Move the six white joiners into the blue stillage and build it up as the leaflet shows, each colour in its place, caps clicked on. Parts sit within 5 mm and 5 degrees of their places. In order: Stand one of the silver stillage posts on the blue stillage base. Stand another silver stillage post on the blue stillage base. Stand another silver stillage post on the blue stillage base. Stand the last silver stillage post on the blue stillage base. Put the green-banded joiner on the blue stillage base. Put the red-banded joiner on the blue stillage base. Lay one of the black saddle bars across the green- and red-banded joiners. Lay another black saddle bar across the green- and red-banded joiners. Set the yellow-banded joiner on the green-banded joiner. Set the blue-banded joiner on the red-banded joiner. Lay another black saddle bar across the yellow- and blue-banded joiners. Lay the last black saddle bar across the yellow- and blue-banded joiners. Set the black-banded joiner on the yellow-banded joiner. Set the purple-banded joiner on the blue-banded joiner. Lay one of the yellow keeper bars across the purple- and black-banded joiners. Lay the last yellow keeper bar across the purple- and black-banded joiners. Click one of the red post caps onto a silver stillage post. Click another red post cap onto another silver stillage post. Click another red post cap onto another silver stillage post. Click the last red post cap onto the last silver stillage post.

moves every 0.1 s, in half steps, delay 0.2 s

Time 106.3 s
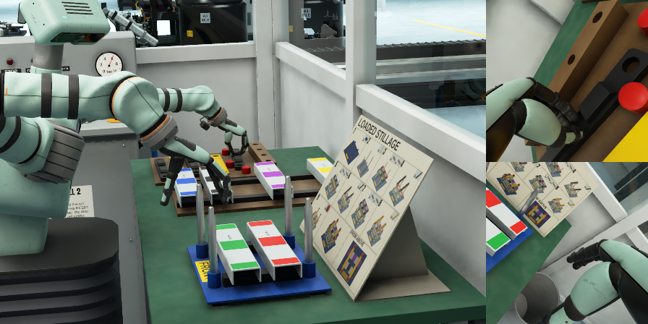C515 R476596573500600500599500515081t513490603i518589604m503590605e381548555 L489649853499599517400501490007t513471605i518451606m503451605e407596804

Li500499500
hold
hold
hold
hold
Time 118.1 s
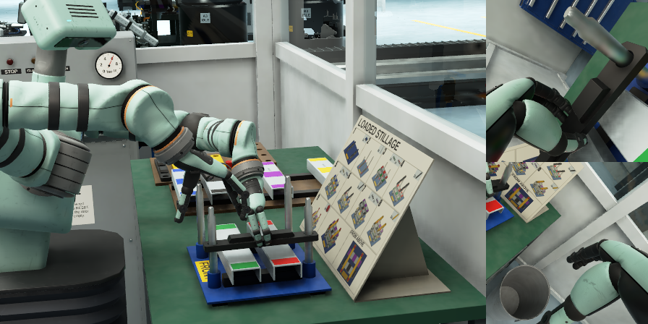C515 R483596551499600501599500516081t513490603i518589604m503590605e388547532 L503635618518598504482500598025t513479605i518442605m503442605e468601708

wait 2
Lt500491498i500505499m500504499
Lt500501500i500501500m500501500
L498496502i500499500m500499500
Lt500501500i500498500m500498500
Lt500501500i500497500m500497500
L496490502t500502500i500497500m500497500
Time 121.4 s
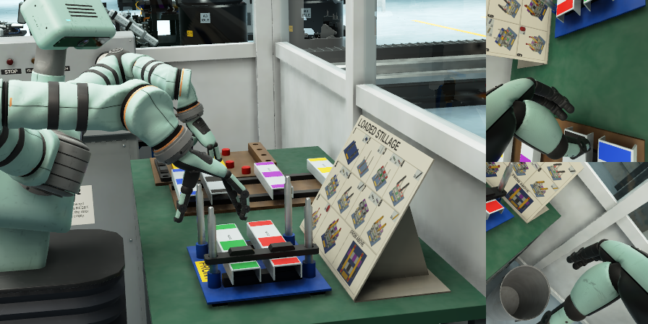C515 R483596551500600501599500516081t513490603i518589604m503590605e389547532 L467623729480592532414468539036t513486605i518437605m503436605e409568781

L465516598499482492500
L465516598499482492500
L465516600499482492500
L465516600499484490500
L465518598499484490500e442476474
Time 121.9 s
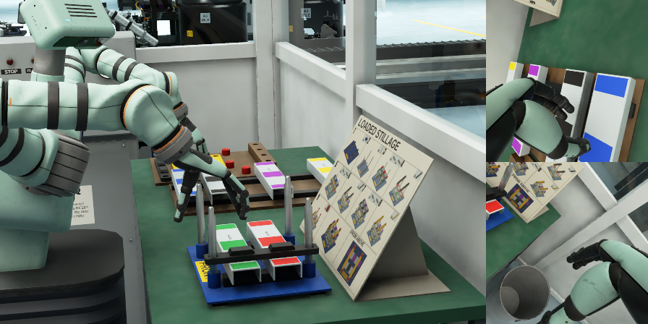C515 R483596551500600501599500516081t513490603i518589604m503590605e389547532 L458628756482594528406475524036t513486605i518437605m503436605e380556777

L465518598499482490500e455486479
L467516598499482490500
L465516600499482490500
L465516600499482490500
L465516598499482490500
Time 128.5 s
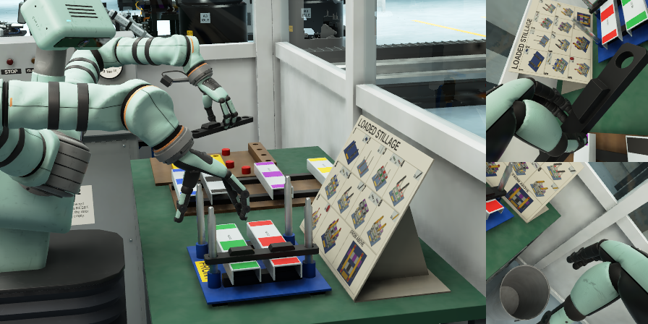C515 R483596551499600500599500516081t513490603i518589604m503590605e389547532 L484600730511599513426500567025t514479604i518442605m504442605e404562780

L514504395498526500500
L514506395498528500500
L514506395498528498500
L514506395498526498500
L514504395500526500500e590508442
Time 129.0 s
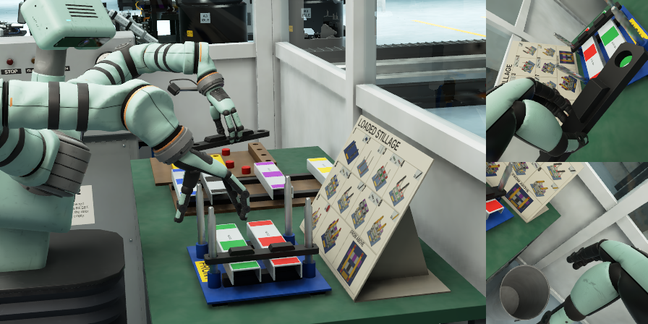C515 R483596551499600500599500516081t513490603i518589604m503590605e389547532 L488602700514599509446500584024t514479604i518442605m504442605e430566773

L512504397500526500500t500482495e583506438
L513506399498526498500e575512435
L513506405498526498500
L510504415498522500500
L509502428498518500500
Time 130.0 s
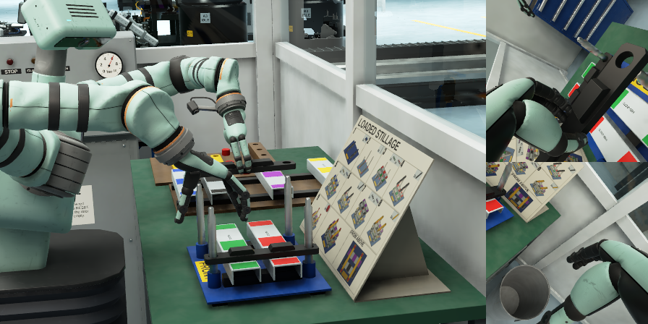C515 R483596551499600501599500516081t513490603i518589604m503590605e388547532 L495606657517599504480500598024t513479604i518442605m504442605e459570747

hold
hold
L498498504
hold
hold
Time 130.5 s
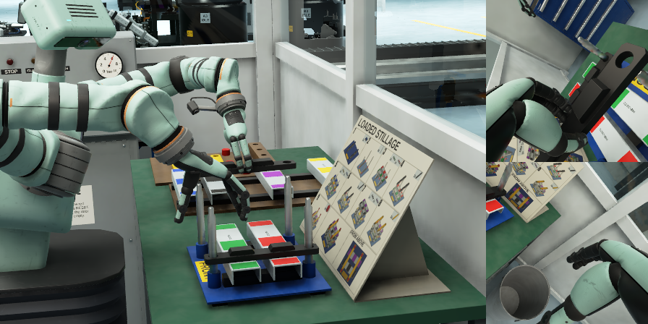C515 R483596551499600501599500516081t513490603i518589604m503590605e388547532 L495606657517599503480500598024t513479604i518442605m504442605e459570747

hold
hold
L498508500498504500500
L496518498498506500500
L498522500
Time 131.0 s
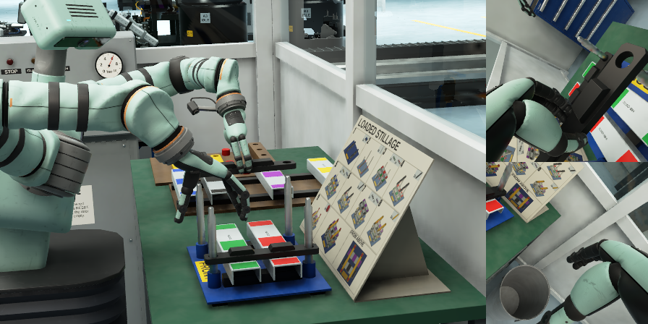C515 R483596551499600501599500516081t513490603i518589604m503590605e388547532 L495606657517599503481500598024t513479604i518442605m504442605e459570747

L498522500
L496526500
L496534502
L498558504
L498580502
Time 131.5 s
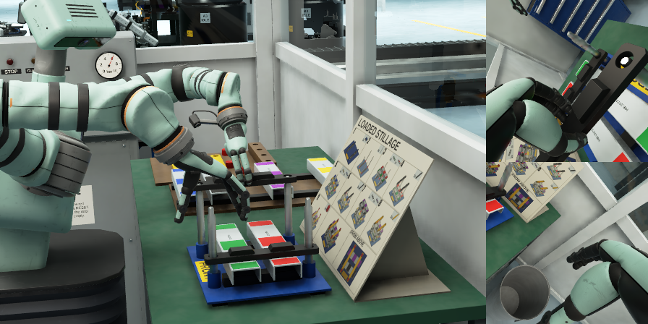C515 R483596551499600501599500516081t513490603i518589604m503590605e388547532 L495616657517599502483501598024t513479604i518442605m504442605e459577747

L498580502
L498568502
L496552502
L496536502500502500500
L496516500
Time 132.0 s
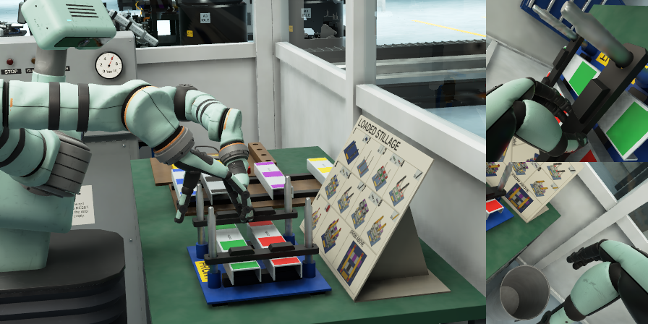C515 R483596551499600501599500516081t513490603i518589604m503590605e388547532 L495635657517599502483501598024t513479604i518442605m504442605e459588748

hold
L498496502
hold
Lt501487497i499509498m500505499
Lt500496499i500503499m500502499
L498494502t500501500i500499500m500499500
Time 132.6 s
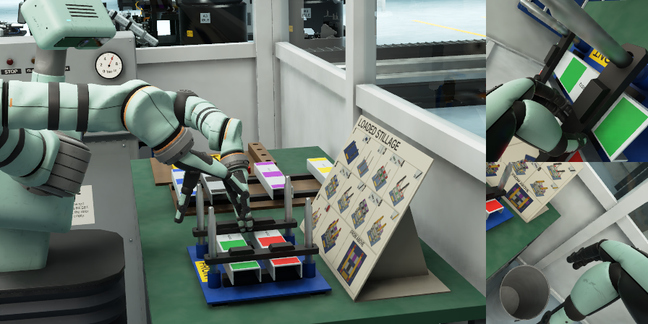C515 R483596551499600501599500516081t513490603i518589604m503590605e388547532 L495638657517599502484501599025t513480605i518442605m503441605e459592747

Lt500501500i500499500
Lt500501500i500498500m500498500
Lt500502500i500498500m500497500
L498492504t500506500i500495500m500494500
L499468510500496500500t500511500i500489500m500490500
L500444524498492500500t500515500i500485500m500486500
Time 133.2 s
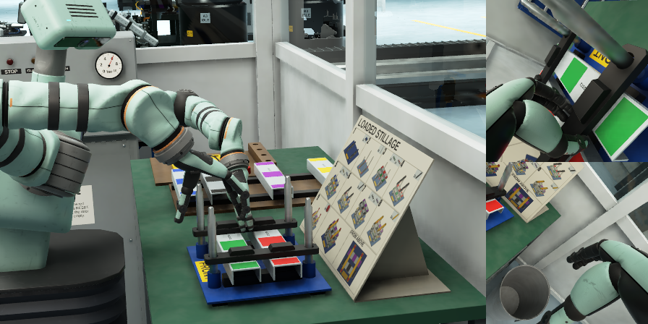C515 R483596551499600501599500516081t513490603i518589604m503590605e388547532 L495638657517599502483501599033t513483605i518438605m503437605e459591748

L500446556498482500500m500489500
L504460588498472500500
L507468603496466500500
L510472605496464500500
L521480604498464500500
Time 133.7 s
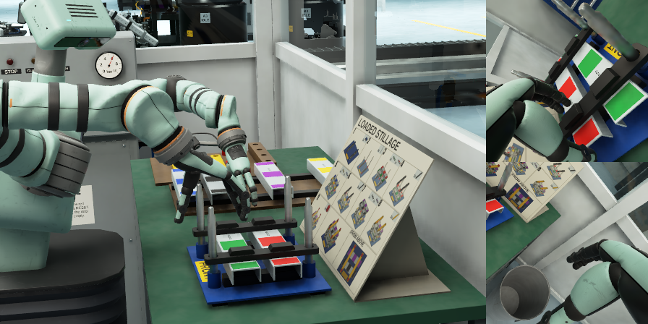C515 R483596551499600501599500516081t513490603i518589604m503590605e388547532 L496627672517599503467503594061t513498605i518423605m503424605e453584757

L529488602498464500500
L537494599498464498500
L543500597500464498500
L547504596500466498500
L549510594498466498500
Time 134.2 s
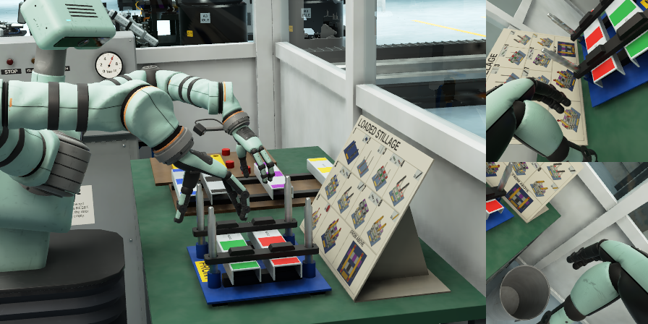C515 R483596551500600501599500516081t513490603i518589604m503590605e389547532 L505623702516598506435506575062t513498605i518423605m503423605e435579772

L551512592498464498500
L554512590500464496500
L554512590500466496500
L554514588498466496500
L556514588498466496500e513508493
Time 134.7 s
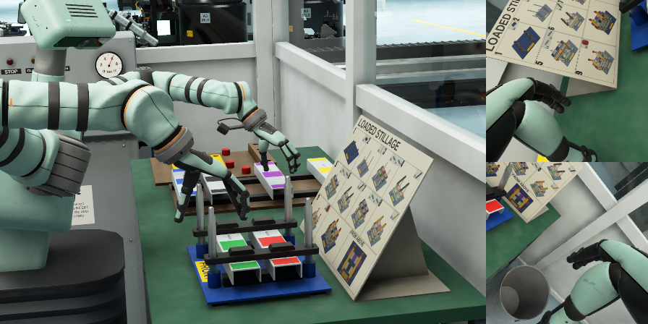C515 R483596551500600500599500516081t513490603i518589604m503590605e389547532 L520627728515598509414508550062t513498605i518423605m503423605e431581775

L556514588500466496500
L556512588500464496500
L554514590500464496500
L556512590500466496500
L556512588500466496500
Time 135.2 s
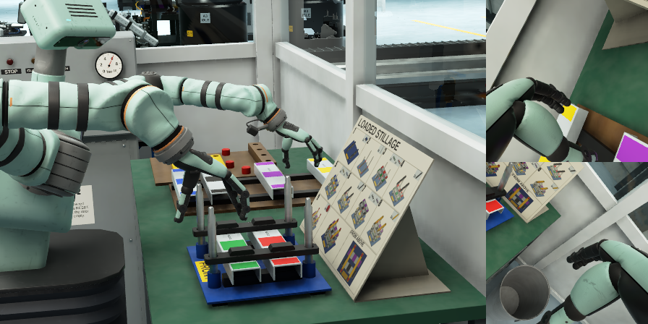C515 R483596551500600500599500516081t513490603i518589604m503590605e388547532 L534631751514598512403511522062t513498605i518423605m503423605e435583773

L552512582500466496500
L548512578500468496500
L543508567500474496500
L534506551500480496500
L518504527502488498500
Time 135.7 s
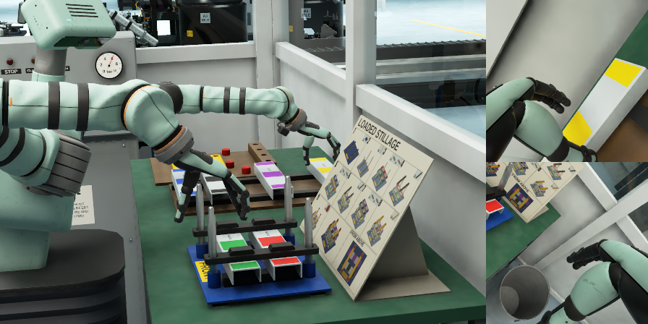C515 R483596551500600500599500516081t513490603i518589604m503590605e388547532 L550636776511598514401513489062t513498605i518423605m503423605e449590761

hold
hold
L498496498
hold
hold
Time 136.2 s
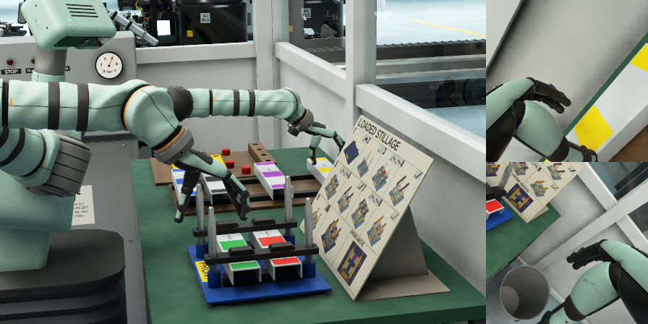C515 R483596551500600500599500516081t513490603i518589604m503590605e388547532 L552636780511598516402514484062t513498605i518423605m503423605e452590757

hold
hold
L496496498
L494496496
hold
L496496500
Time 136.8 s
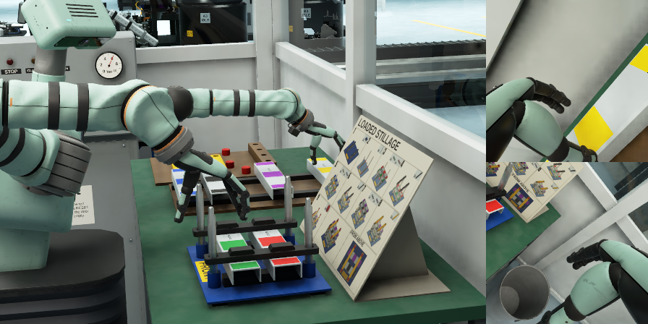C515 R483596551499600500599500516081t513490603i518589604m503590605e388547532 L552636780511598516402514484062t513498605i518423605m503423605e452590757

hold
hold
L498518500
L498540500
L498542500
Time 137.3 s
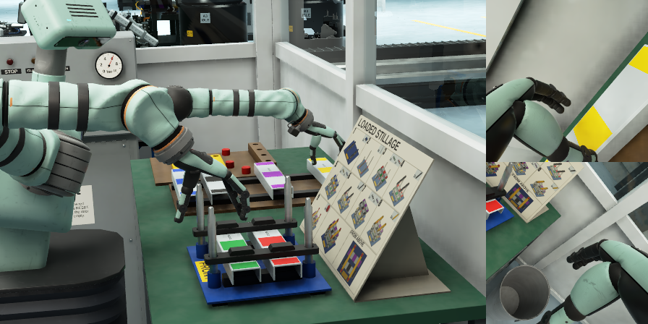C515 R483596551499600500599500516081t513490603i518589604m503590605e388547532 L552637780511598516402514484062t513498605i518423605m503423605e452590757

L496534502500498500500
L496518500
hold
hold
hold
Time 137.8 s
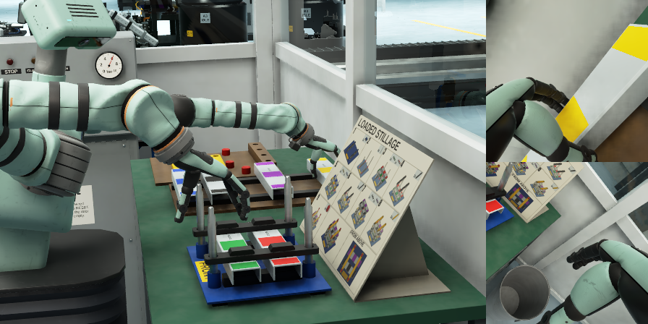C515 R483596551499600500599500516081t513490603i518589604m503590605e388547532 L552646780511598516402514483062t513498605i518423605m503423605e454595754

Lt500498500i500503500m500503500
Lt500495500i500505500m500505500
Li500505500
Lt500496500i500505500m500502500
Lt500496500i500501500m500499500
Li499503500m500502500
Lt500489500i499507500m500505499
Lt501483499i499512500m500507499
L496492500t501482498i500512499
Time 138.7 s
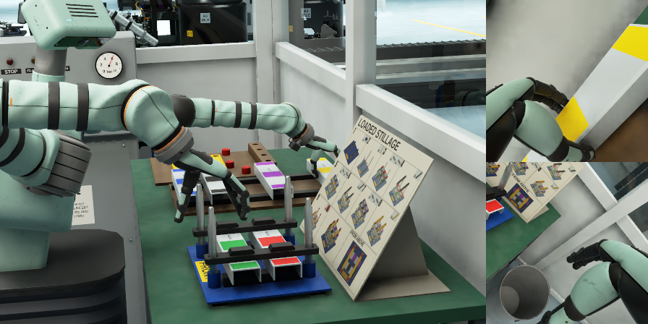C515 R483596551499600500599500516081t513490603i518589604m503590605e388547532 L552646780511598516402514483053t513494605i518428605m503427605e454595754

L496470500t501482498i500513499m500507499
L494446498i500512499
L487434491e482462527
L474434478
L453448456
L432466437
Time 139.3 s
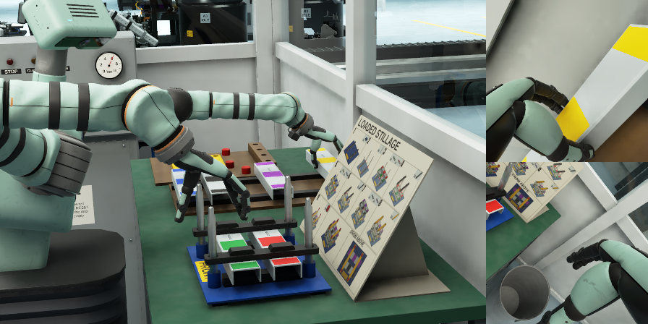C515 R483596551499600500599500516081t513490603i518589604m503590605e388548532 L552637779511598516402514483051t513493605i518429606m503428605e451590759

L423476428
L423478428
L423478428
L425478426
L425478426
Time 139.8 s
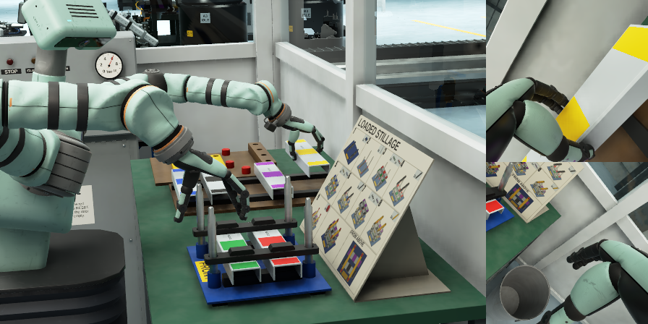C515 R483596551499600500599500516081t513490603i518589604m503590605e388548532 L533628761512598517403515483051t513493605i518429606m503428605e433580774

L425478424
L427478423498498502500
L432480421
L438482415e513482491
L446484410
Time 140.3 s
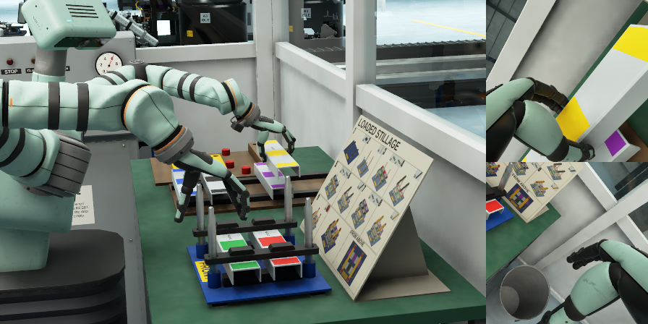C515 R483596551499600500599500516081t513490603i518589604m503590605e388548532 L515623743512598516403515483051t513493605i518429606m503428605e427576777

L455486404
L461488401
L467490397
L474494396
L479496396500500500500
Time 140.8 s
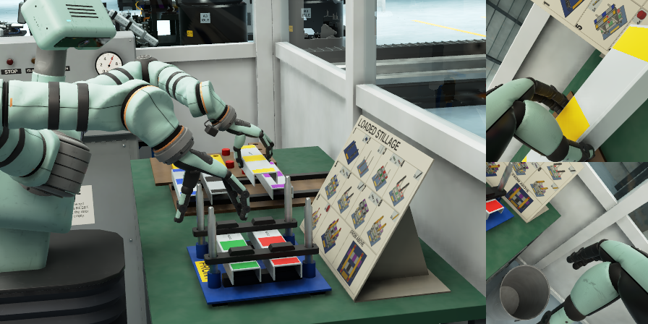C515 R483596551499600500599500516081t513490603i518589604m503590605e389548532 L501620718511598516403514482051t513493605i518429606m503428605e435573771

L483494397
L485494397
L483496397
L483496397
L483496397498500500500
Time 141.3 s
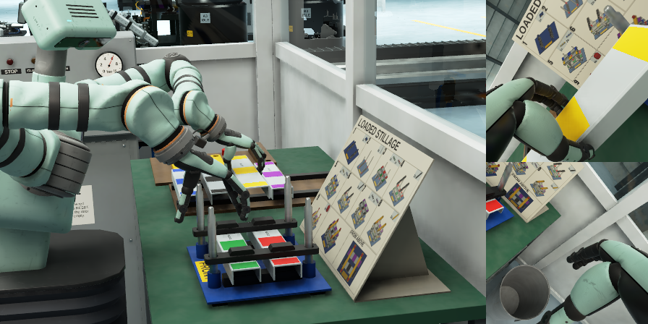C515 R483596551499600500599501516081t513490603i518589604m503590605e388548532 L496620686511598516403514482051t513493605i518429606m503428605e459567746

L483494399
L483494401t499482498
L483496399498500500500
L483496401e509498398
L485498407e503506404
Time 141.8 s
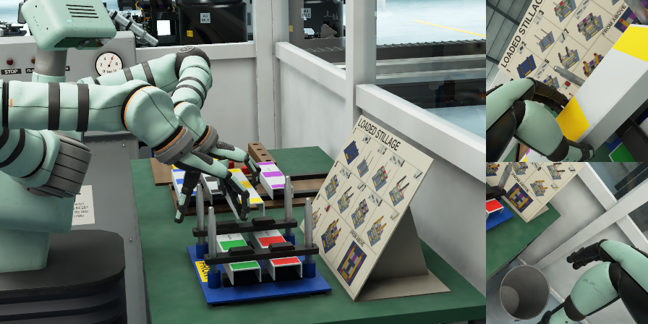C515 R483596551499600500599500516081t513490603i518589604m503590605e388548532 L492620657511598517403514481051t513493605i518429606m503428605e467561715

L486504417498500500500e498510414
L488520441e501526438
L492534467e503530464
L497522490t502482498e503524484
L498504500e502510498
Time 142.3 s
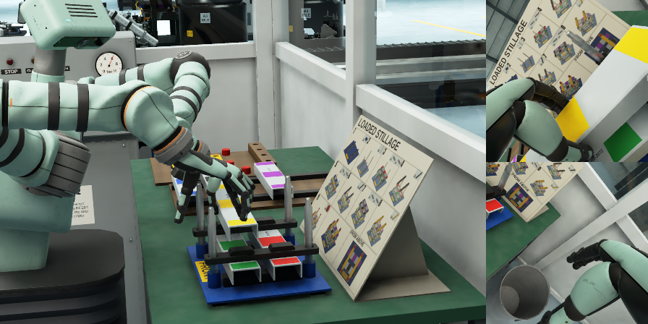C515 R483596550499600500599501516081t513490603i518589604m503590605e389547532 L489623636511598517403514481051t512493605i518429606m503428605e467563697

hold
hold
hold
hold
L500496504
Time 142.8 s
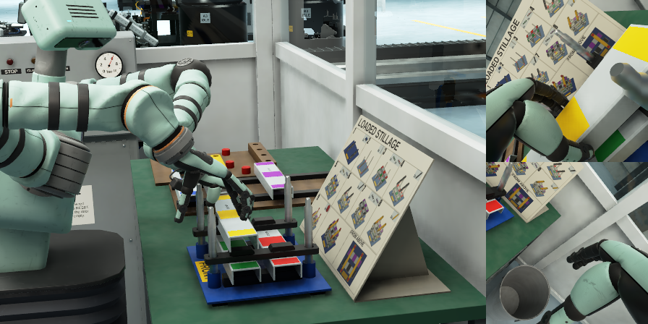C515 R483596551500600501599500516081t513490603i518589604m503590605e388548532 L489626634511598516403514481051t513493605i518429606m503428605e467565695

L500496506
hold
hold
hold
L500508502500500504500
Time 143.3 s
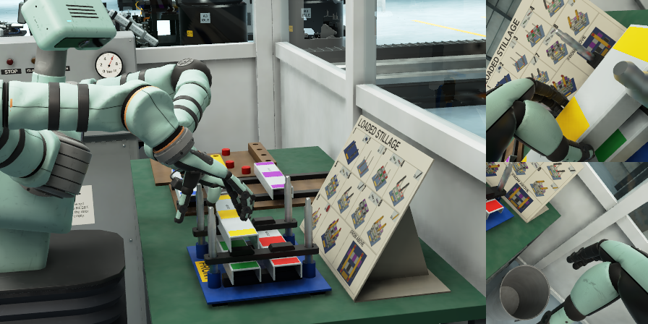C515 R483596551499600501599500516081t513490603i518589604m503590605e388548532 L489626635511598516403514481051t513493605i518429606m503428605e468565696

L502522504498500506500
L500524504498500504500
L498518502500500502500
L496508500
L496500500
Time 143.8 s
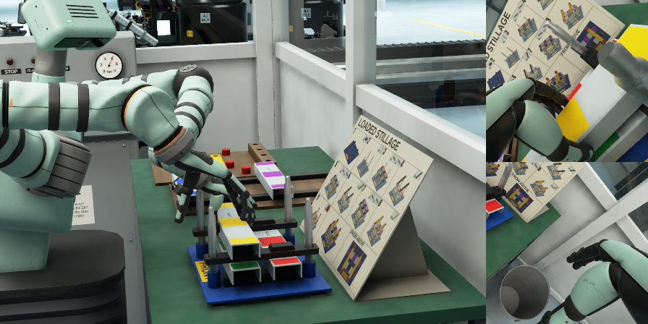C515 R483596551499600500599500516081t513490603i518589604m503590605e388548532 L490632635507599515402510481051t513493605i518429606m503428605e468570696

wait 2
Lt500486499i500509499m500504500
L498494502t500495500i500503500m500501500
Lt500501500i500499500m500499500
Lt500501500i500499500m500499500
Lt500502500i500498500m500498500
L498492504t500502500i500498500m500497500
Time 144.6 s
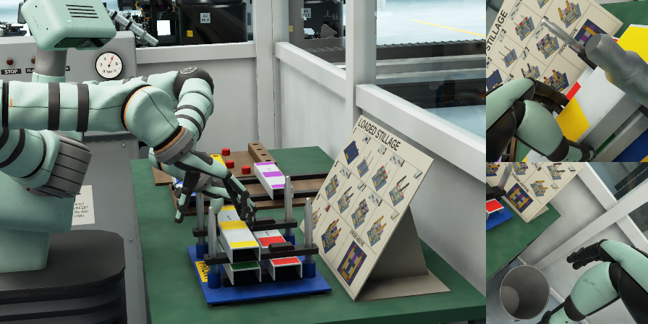C515 R483596551499600501599500516081t513490603i518589604m503590605e388548532 L490632635507599515402510481053t513494605i518428605m503428605e468570696

L498470506t500504500i500496500m500496500
L495446512498502500500t500503500i500497500
L491436535498510502500e500474552
L488432557496518504500i500499500
L489434571496520504500
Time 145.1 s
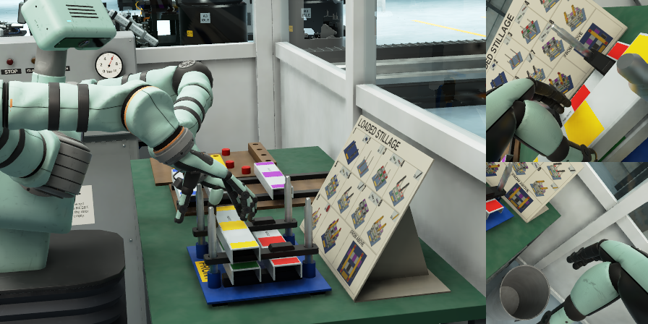C515 R483596550499600501599500516081t513490603i518589604m503590605e388548532 L489624637508599514402510483062t513498605i518424606m503423605e468564702

L488436575496520504500
L486442577496522504500
L484448581496522506500e474510612
L484454587496522506500e466524614
L485462591498524506500e456530613
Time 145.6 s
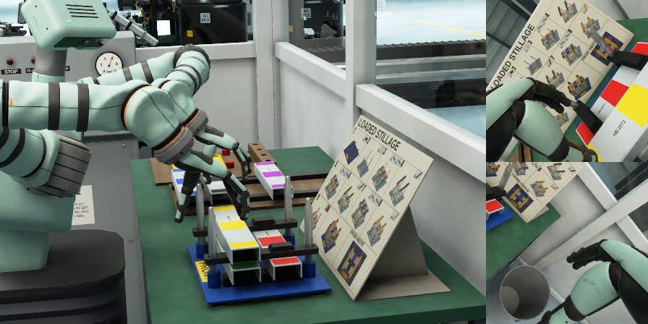C515 R483596551499600501599500516081t513490603i518589604m503590605e389548532 L486609654507599508400507500063t513499605i518423606m503423605e465561725

L485472593498524506500e446536608
L483480593498522506500e438542602
L483488589498520506500
L486492581498518506500
L489496569498516504500
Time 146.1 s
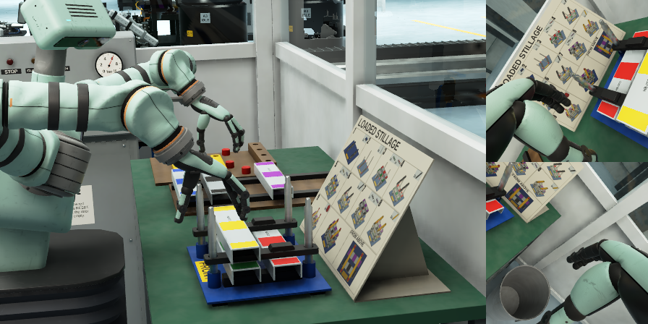C515 R483596551499600501599500516081t513490603i518589604m503590605e389547532 L482600681503600502403502524063t513499605i518423606m503423605e448571761

L490498553498512504500
L494498530500506502500
L497498510
hold
hold
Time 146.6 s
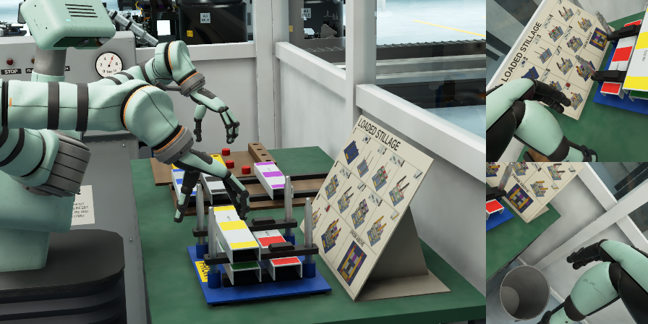C515 R483596551500600500599500516081t513490603i518589604m503590605e389547532 L480599694501600500406501535063t513499605i518423606m503423605e436576771

hold
hold
R496490502e500492500 L496490502e494484502
R494474500e500466504 L496476502e480446503
R494460500500500498500e499438508 L496460500e470420500
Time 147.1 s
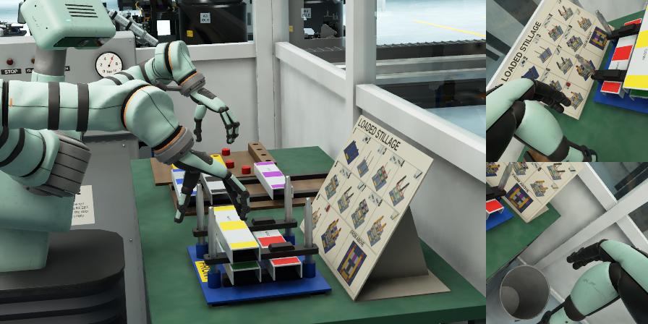C515 R483596551499600500599500516081t513490603i518589604m503590605e389547532 L480599694500600500406500535063t513499605i518423606m503423605e436575771

R494458502e504428506 L494456500e472422498
R498468502e510440505 L496466502e480442497
R502484502500500502500e512462503 L502484502e488466499
R504496502e510484503 L504498502e496488500
Le500498498
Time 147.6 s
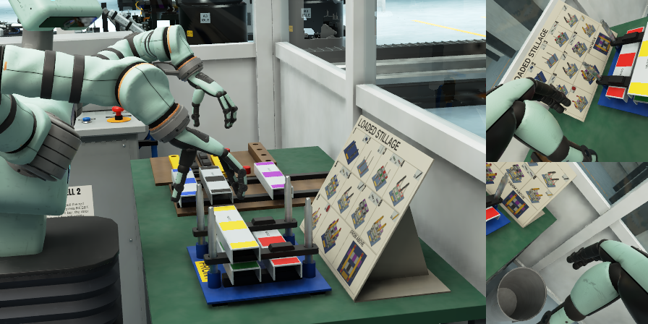C515 R482587551500600500599500516081t513490603i518589604m503590605e389532534 L479590694500600500406500535063t513499605i518423606m503423605e429556771

hold
L496494500500500500500
hold
L491502519502500502500
L483512547506502506500
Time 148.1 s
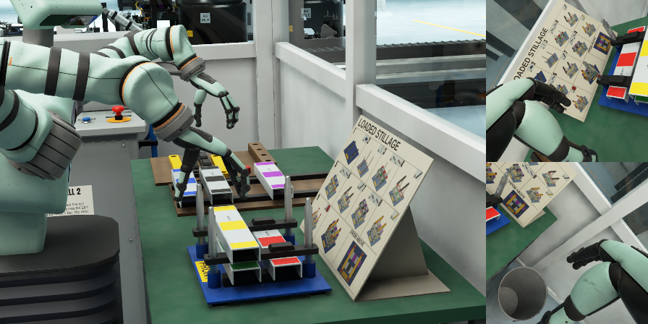C515 R483588551499600500599501516081t513490603i518589604m503590605e389531534 L480591694500600500406500534063t513499605i518423606m503423605e429556771

L477518569507504509500
L472522584511504511500
L467526590511502511500
L467528590509500511500
L470532588507496511500
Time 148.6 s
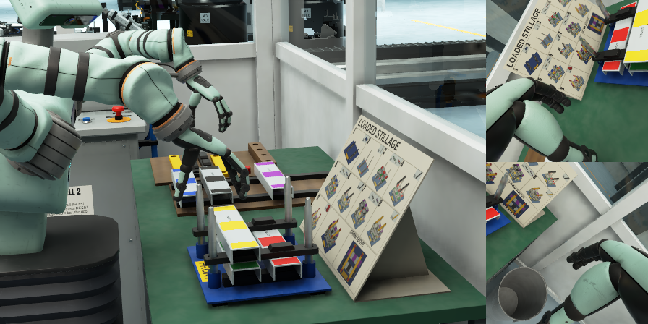C515 R483587551499600501599501516081t513490603i518589604m503590605e389531534 L474597713492599508407490536063t513499605i518423606m503423605e412556779

L470538586506492506500
L470544584502488502500
L470548582498484500500
L470554580494478498500
L472558576490472495500
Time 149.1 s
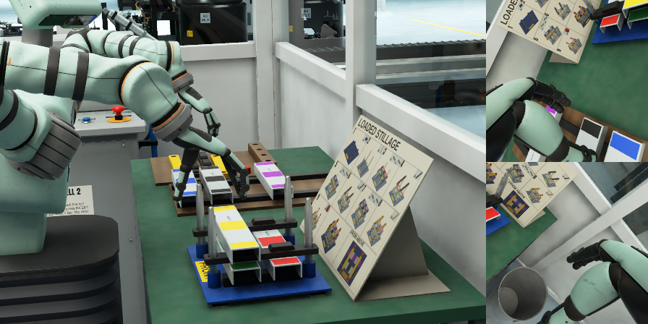C515 R483587551499600501599501516081t513490603i518589604m503590605e389531534 L466607735487599509406485529063t513499605i518423606m503423605e392553781

L475558568489470491500
L476558560489470489500
L478556555487470489500
L478554553487470489500
L478548549489472491500
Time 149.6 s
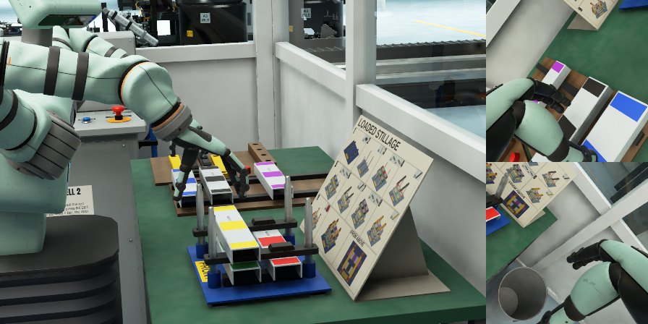C515 R483587551499600501599501516081t513490603i518589604m503590605e389531534 L460624754493600496400493504063t513499605i518423606m503423605e377547777

L481542541489476491500
L488528527492484493500
L493508512
hold
hold
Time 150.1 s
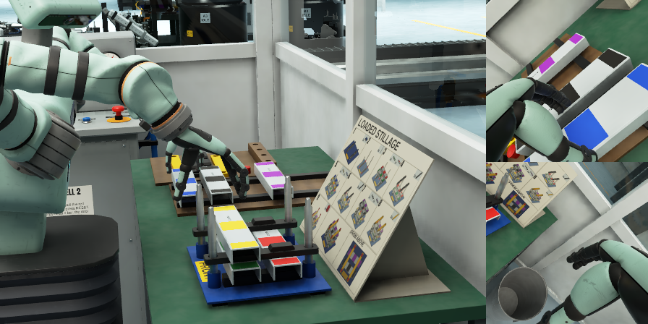C515 R483587551499600500599501516081t513490603i518589604m503590605e390531534 L456636764502599486401500484063t513499605i518423606m503423605e375547776

hold
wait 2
L500496498
hold
L498496498
hold
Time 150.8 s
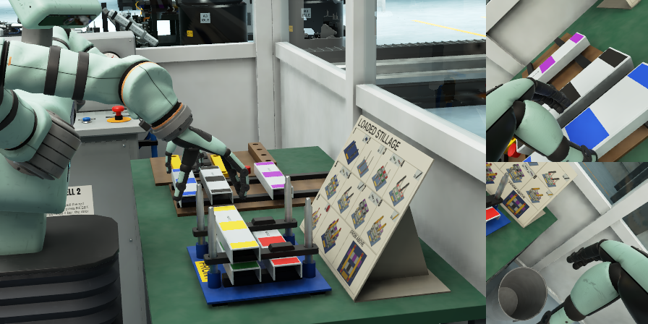C515 R483587551499600500599501516081t513490603i518589604m503590605e390531534 L456636764502599486401500484063t513499605i518423606m503423605e375547777

hold
L500520500500498500500
L502542502
L502544502
L498536500
L496518498
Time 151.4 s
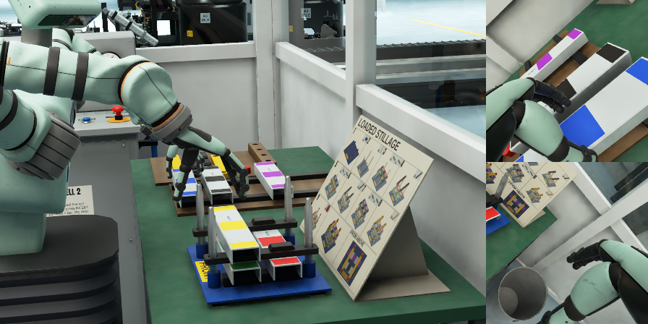C515 R483587551499600501599501516081t513490603i518589604m503590605e390531534 L456642764502599486401499483063t513499605i518423606m503423605e379551779

hold
hold
hold
L500498500t500498500i499502500m500503500
L500498502t500496500i499504500m500505500
